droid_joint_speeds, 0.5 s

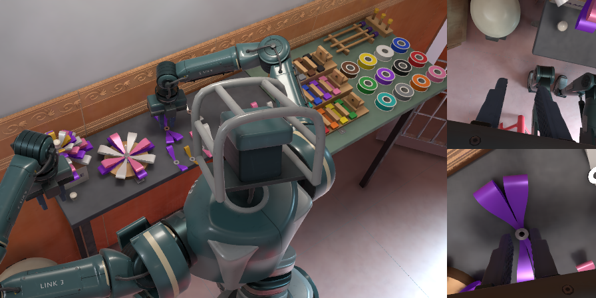R joints 108 26 -118 92 -73 71 -105, 488 -117 809, -1 0 -100, -29 -96 0, 22. L joints 131 73 -109 123 -69 100 -133, 340 305 949, 1 0 -100, -6 -100 0, 35. Torso joints 254. Base. Camera -297 422 1943, 42 -44 -79, -61 -78 11

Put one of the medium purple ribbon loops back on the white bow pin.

[-0.04, -0.01, -0.02, -0.01, -0.03, -0.03, 0.04, 0.84, 0.00, 0.00, 0.00, 0.00, 0.00, 0.00, 0.00, 0.68, 0.000, 0.000, 0.000, 0.000]
